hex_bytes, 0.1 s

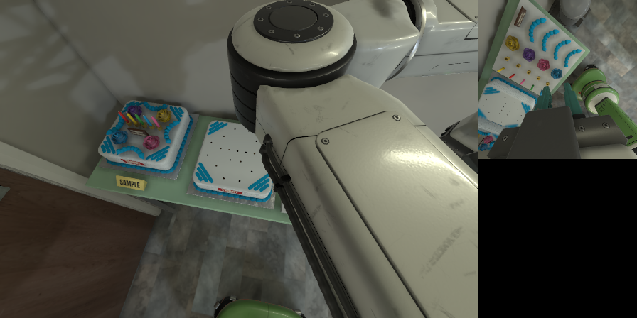R 369 314 126, -1 100 0, 60 0 -80, 28. Base. Head 10 64. Camera 573, 0 90 44, 100 0 0

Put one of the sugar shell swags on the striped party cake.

84580C8B67F68068E3B45800800800800800
